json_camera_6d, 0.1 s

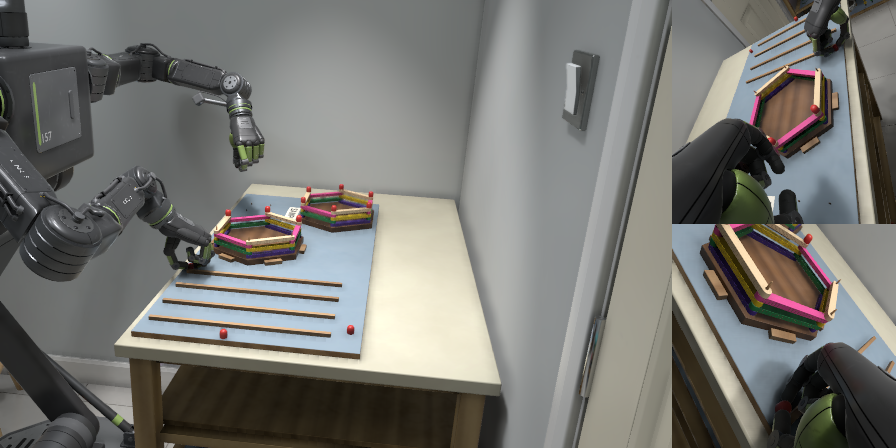R -302 98 1302, -5 94 34, 91 -10 40, 1, tips 18 34 106, 18 57 108, 7 43 69, -10 40 62, -21 40 56. L -243 -135 1584, -6 94 33, -40 -33 86, 8, tips 18 -31 106, 18 -64 108, 6 -43 74, -10 -40 66, -21 -39 59. Base. Camera 557, 5 -94 -34
{"right": {"position": [-0.302, 0.098, 1.302], "rotation": [-0.409, -0.328, 0.852, 0.911, -0.097, 0.400], "gripper": 0.001, "thumb": [0.018, 0.034, 0.106], "index": [0.018, 0.057, 0.108], "middle": [0.007, 0.043, 0.069], "ring": [-0.010, 0.040, 0.062], "little": [-0.021, 0.040, 0.056]}, "left": {"position": [-0.243, -0.135, 1.584], "rotation": [-0.915, 0.082, -0.394, -0.398, -0.327, 0.857], "gripper": 0.008, "thumb": [0.018, -0.031, 0.106], "index": [0.018, -0.064, 0.108], "middle": [0.006, -0.043, 0.074], "ring": [-0.010, -0.040, 0.066], "little": [-0.021, -0.039, 0.059]}, "base": [0.000, 0.000, 0.000]}

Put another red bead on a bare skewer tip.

{"right": {"position": [-0.302, 0.096, 1.303], "rotation": [-0.409, -0.329, 0.851, 0.911, -0.097, 0.400], "gripper": 0.000, "thumb": [0.019, 0.037, 0.104], "index": [0.019, 0.054, 0.106], "middle": [0.007, 0.043, 0.066], "ring": [-0.010, 0.040, 0.060], "little": [-0.020, 0.040, 0.054]}, "left": {"position": [-0.243, -0.135, 1.584], "rotation": [-0.915, 0.082, -0.394, -0.398, -0.327, 0.857], "gripper": 0.008, "thumb": [0.018, -0.030, 0.106], "index": [0.017, -0.064, 0.108], "middle": [0.006, -0.043, 0.074], "ring": [-0.010, -0.040, 0.066], "little": [-0.021, -0.039, 0.059]}, "base": [0.000, 0.000, 0.000]}
